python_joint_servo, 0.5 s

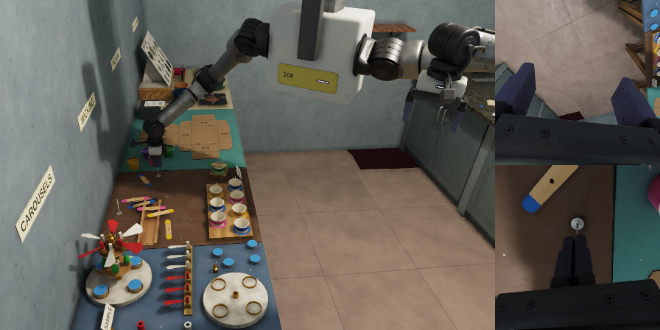R joints -35 43 18 79 54 -61 32, 156 -627 72, 0 0 -100, -82 -57 0, 1. L joints 147 78 -127 122 109 -100 42, 369 402 627, 0 0 -100, 0 -100 0, 94. Torso joints 597. Base. Camera 1298 408 1000, -76 -39 -53, -47 88 3
right.servo_j([-0.605, 0.747, 0.309, 1.380, 0.935, -1.073, 0.552])
right.gripper.move(0.001)
left.servo_j([2.562, 1.354, -2.220, 2.130, 1.904, -1.747, 0.740])
left.gripper.move(0.094)
torso.move(0.597)
base.move(0.000, 0.000, 0.000)

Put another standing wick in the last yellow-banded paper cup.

right.servo_j([-0.772, 0.748, 0.379, 1.781, 0.863, -1.217, 0.827])
right.gripper.move(0.000)
left.servo_j([2.563, 1.354, -2.219, 2.129, 1.905, -1.749, 0.739])
